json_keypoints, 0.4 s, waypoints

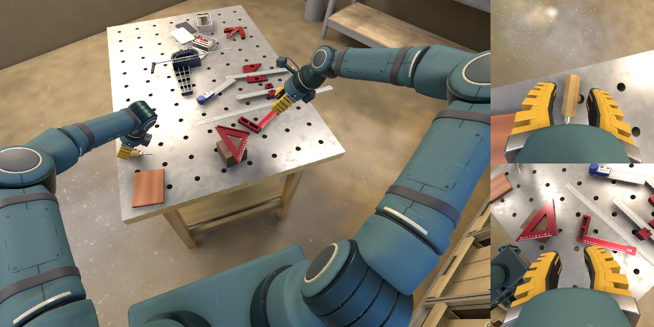R 598 -320 186, 32 47 -82, 82 -57 -1, 36. L 697 197 51, 22 53 -82, 92 -38 0, 46. Camera 76 -23 731, 52 -18 -84, -33 -94 0
{"right": {"points": [560.0, -376.5, 284.7, 575.3, -303.6, 186.5, 621.4, -335.7, 186.0]}, "left": {"points": [670.5, 133.5, 149.8, 727.5, 183.9, 51.3, 666.6, 209.3, 51.1]}}

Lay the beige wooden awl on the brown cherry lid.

{"right": {"points": [560.2, -376.6, 284.5, 576.1, -304.1, 186.3, 621.0, -335.4, 185.7]}, "left": {"points": [671.4, 131.7, 116.9, 727.3, 182.8, 18.4, 667.5, 207.1, 18.2]}}
